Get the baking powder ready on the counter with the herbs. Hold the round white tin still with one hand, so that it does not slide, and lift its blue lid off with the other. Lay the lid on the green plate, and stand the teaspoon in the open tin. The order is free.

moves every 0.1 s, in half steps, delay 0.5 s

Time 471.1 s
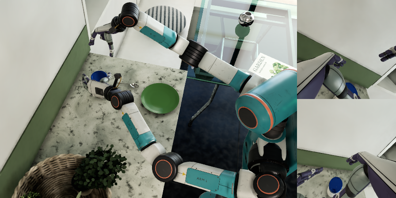C553 R456722487482595475418500557093t515490622i524603619m506605623r491532579l481532571e556719478 L450748470488534593599500513093t515510622i521397619m504395623r487394619l472398598e528752364

Le489460488
Le490460490
Le493458493
L501498498e493462495
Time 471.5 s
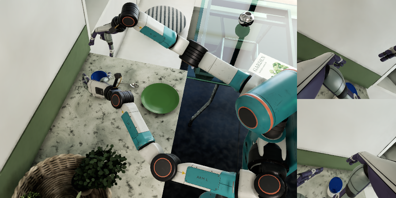C553 R456722487482595475418500557093t515490622i524603619m506605623r491532579l481532571e556719478 L451748470488534593599500513093t515510622i521397619m504395623r487394619l472398598e525747361

Le497476498
hold
R500498500
L500500500
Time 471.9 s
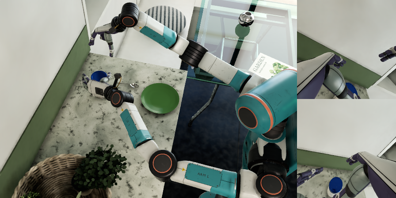C553 R456722487482595475418500557093t515490622i524603619m506605623r491532579l481532571e556719478 L450748470488534593599500513093t515510622i521397619m504395623r487394619l472398598e523739358

hold
R501500498 L502500501
R503508499e502506504 L504506501e500532500
R501522498e505514511 L501522498e502568501
